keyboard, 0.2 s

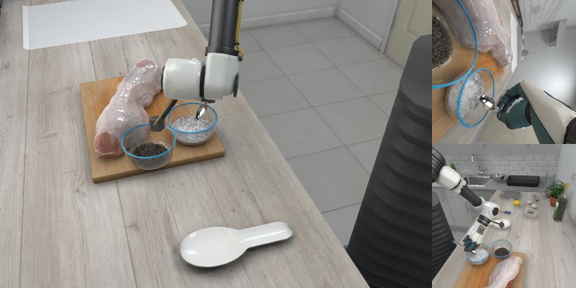R -18 547 818, 57 70 43, -59 -2 81, 2, tips 16 38 124, 24 55 125, 7 55 125, -10 40 62, -22 39 57. Camera 659, 0 64 76, 100 0 0

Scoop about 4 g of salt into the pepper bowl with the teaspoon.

> a4 f14 s2 q1 l1 x2
